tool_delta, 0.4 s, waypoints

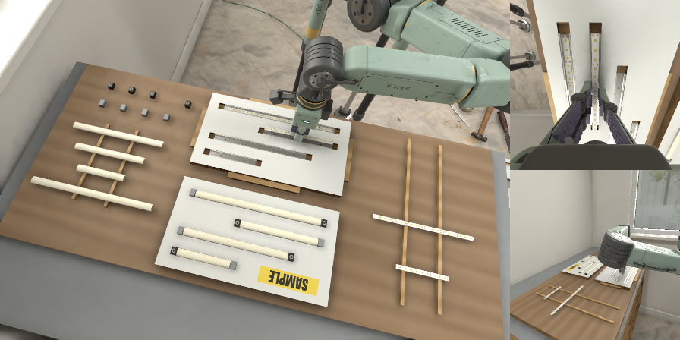R 132 671 372, 0 100 0, -22 0 -97, 9. Base. Camera 737, 3 93 37, 100 -3 0

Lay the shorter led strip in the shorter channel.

R501500507500500500497 B500500500
